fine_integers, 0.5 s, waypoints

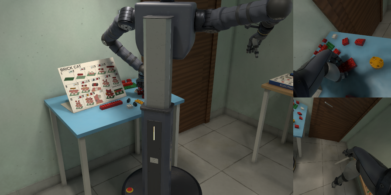R 290 -451 373, 0 0 -100, 94 34 0, 96, tips 15 -12 123, 21 106 124, 4 106 125, -13 107 122, -28 104 102. L 385 249 21, 0 -1 -100, -89 -46 0, 17, tips 15 -25 125, 15 -69 125, 7 -44 74, -10 -40 66, -21 -39 59. Base. Camera -1300 -342 722, 87 30 -39, 32 -95 -1
29034,-45141,37320,-18058,-25702,41,9600,1495,-1206,12306,2111,10566,12424,396,10633,12532,-1253,10669,12162,-2815,10436,10222,38498,24924,2077,26794,-16303,53,1651,1513,-2497,12467,1508,-6904,12548,666,-4393,7445,-975,-3993,6622,-2120,-3907,5948,0,0,0

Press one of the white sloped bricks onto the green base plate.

29056,-45145,37309,-18057,-25701,41,9600,1492,-1200,12307,2113,10562,12425,393,10631,12533,-1256,10666,12164,-2816,10434,10224,37554,21852,5517,27611,-14879,64,0,1724,-4809,11698,1883,-4689,11823,671,-4402,6971,-972,-3991,6143,-2072,-3907,5642,1,0,1
